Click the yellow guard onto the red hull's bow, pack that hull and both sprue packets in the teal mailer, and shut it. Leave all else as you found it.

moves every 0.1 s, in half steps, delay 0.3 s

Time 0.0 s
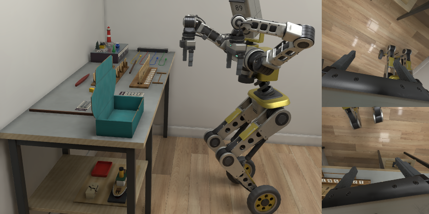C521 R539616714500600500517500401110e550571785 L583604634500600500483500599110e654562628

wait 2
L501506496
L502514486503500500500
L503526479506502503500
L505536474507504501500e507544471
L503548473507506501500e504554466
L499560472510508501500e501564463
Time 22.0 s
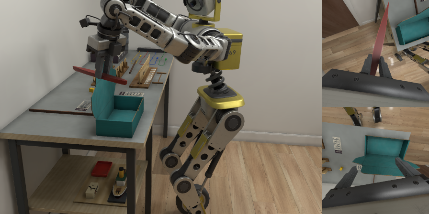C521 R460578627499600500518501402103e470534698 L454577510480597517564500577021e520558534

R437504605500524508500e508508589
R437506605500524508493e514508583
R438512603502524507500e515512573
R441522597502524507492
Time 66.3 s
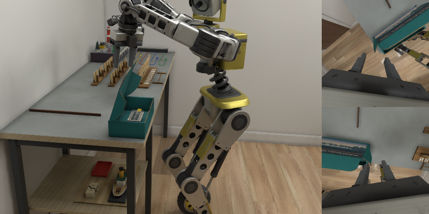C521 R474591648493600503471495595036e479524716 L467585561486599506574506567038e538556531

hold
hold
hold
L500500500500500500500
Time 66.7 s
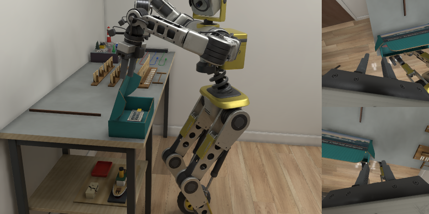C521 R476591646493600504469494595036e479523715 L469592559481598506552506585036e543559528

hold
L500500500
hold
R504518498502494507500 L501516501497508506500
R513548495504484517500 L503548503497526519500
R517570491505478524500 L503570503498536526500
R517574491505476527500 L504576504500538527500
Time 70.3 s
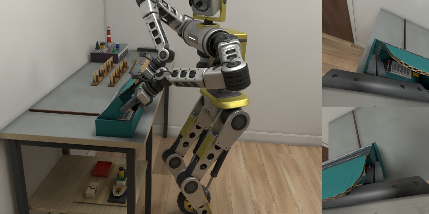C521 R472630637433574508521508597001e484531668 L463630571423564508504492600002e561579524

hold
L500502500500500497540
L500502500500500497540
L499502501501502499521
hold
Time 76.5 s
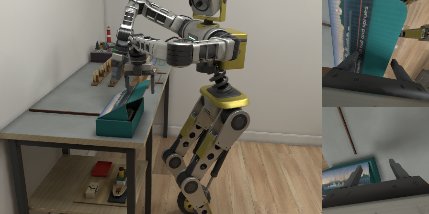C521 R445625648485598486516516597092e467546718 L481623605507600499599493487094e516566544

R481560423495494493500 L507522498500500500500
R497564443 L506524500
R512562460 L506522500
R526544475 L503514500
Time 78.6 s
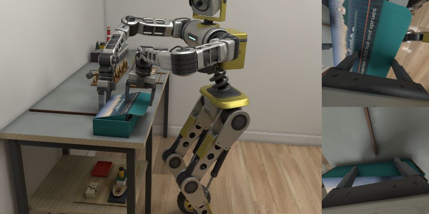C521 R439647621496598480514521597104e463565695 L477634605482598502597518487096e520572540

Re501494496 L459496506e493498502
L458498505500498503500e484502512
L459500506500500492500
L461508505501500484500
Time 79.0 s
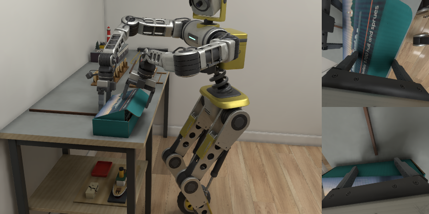C521 R439647621496598480514521597104e463564694 L472634606468595504594533487095e521572539

L463510504499498483500
L463500504500498494500
L469482504503500511500
L511462499504500528500
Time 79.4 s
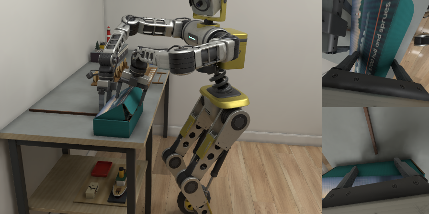C521 R440647620496598479514521597104e463564694 L465633607476597503596525487094e516572544

L561450493504500537500
L586436489504500528500
L583424489502498513484
L548420492499498489500e522450488
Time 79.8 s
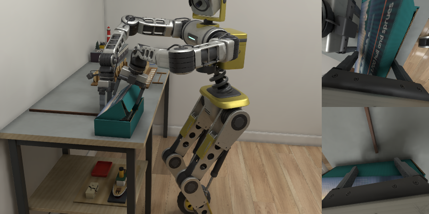C521 R441647620497598479513521597104e463564694 L468627606460592505591540488094e521570539

L507424498496500469478e485442513
L462442506495502461500e451452542
L435464511496502463500
L451482509498500479500
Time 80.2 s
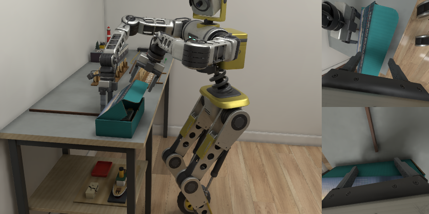C521 R441647620497598479513521597104e463564694 L479611605465594504593535488060e526561536

hold
hold
hold
L499500499500500500500
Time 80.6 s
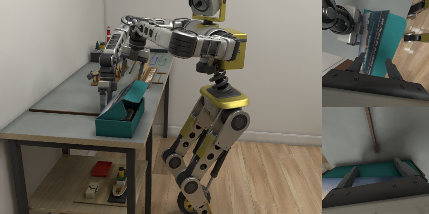C521 R441647620497598479513521597104e463564694 L470606606482598502597518487060e517557544

L500500500
hold
hold
L504528498500500500497
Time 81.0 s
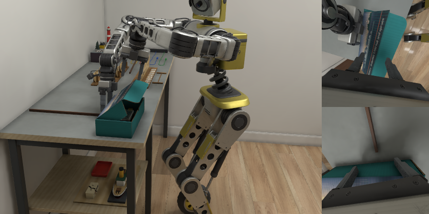C521 R441647620497598479513521597104e463564694 L470606606482598502597518487060e518557544

L510554498500500497497
L510562498500500500500
L506556500500500503500
L497548500500500506500
L489542501500500506500
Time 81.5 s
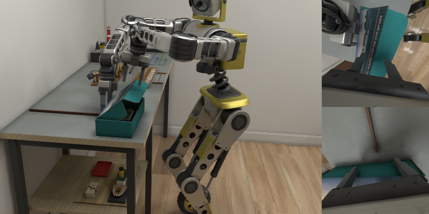C521 R441648620497598479513521597104e463564694 L471615606482598502598518487057e518562542

L480538501502500510500
L476534502502500513500
L479532502502500513500
L485532502502500510500
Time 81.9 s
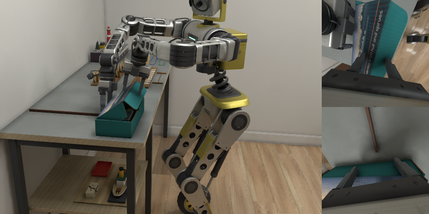C521 R441647620497598479513521597104e463564694 L470624606478597503597523487057e518567542

L490530502500500508500
L496526502e500510500
L504524498e504504496
L513522498501500499518
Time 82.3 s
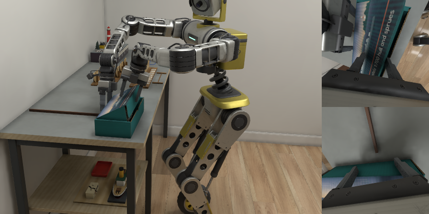C521 R441647620497598479513521597104e463564694 L467631607472596504595528487058e518571542

L517516496500498494500
L520512496498498490534
L515506498498500487500
L514506499499500486500
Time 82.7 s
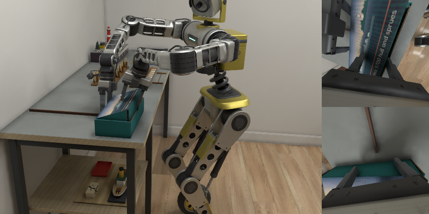C521 R441647620497598479513521597104e463564694 L469635606472596504595528488076e518572541

L515510498499500486500
L520516496498500485500
L517522496
R497496500 L511528499
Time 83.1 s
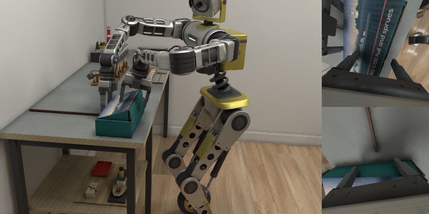C521 R441647620497598479513521597104e463564694 L472636606480598503597520488095e518572542

R489476503 L507530498
R479452508 L506526500
R484436521 L504518498
R492430533 L504504498
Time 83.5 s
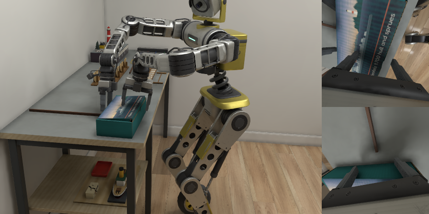C521 R440645620497598479512521597104e463564694 L474640606484599502598516488095e517574542

R496430543 L507474498
R498428547 L508440500
R502428548e511454553 L507416501
R503434547 L508414500
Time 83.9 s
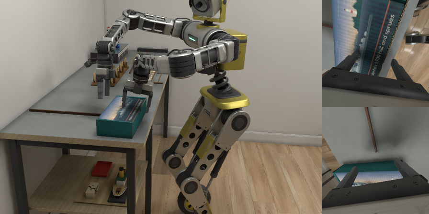C521 R438631626497598479513521597104e463556703 L475640605484599502598516488095e518574542

R501460528 L507416498
L507424498
R500500500 L504452498
hold
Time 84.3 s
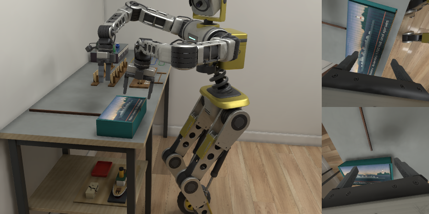C521 R438618635497598479513521597104e465548712 L477621605485599502598515488095e519565541

hold
hold
hold
hold
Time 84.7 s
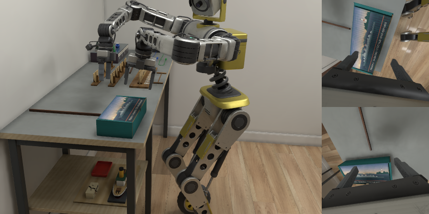C521 R438618635497598479513521597104e465548712 L477615605485599502598515488095e520562541

hold
hold
hold
hold
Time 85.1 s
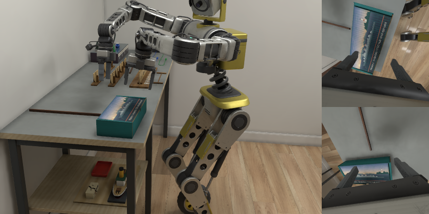C521 R438618635497598479513521597104e465548712 L477615605485599502598515488095e520562541

hold
hold
hold
hold
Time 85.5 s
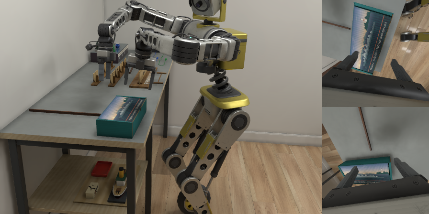C521 R438618635497598479513521597104e465548712 L477615605485599502598515488095e520562541

done
